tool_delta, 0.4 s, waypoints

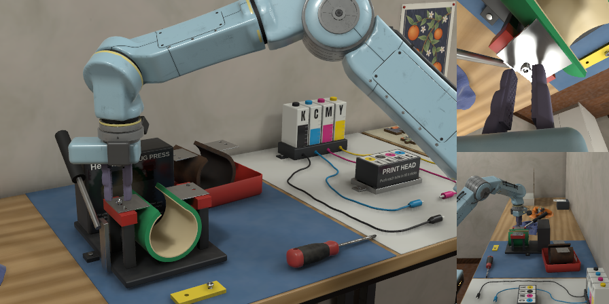R -164 363 914, 0 100 0, 100 0 4, 18. Camera 497, 0 31 95, 100 0 0

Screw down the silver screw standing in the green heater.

R506498504500500410500
